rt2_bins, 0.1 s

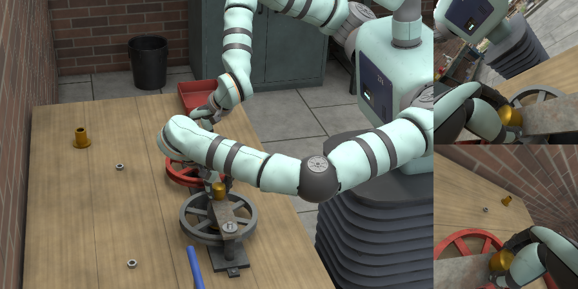R 515 -109 111, 0 0 -100, 65 -76 0, 28, tips 13 19 105, 18 60 106, 3 59 106. L 514 112 112, 0 0 -100, 86 52 0, 28, tips 13 -19 105, 18 -60 106, 3 -60 106. Base. Camera 760 1247 970, -18 -83 -53, -98 21 0

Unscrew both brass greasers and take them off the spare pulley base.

0 128 128 128 128 128 129 216 129 135 126 128 124 127 128 127 127 128 128 128 128 128 129 216 129 121 126 128 132 127 128 130 127 128 128 128
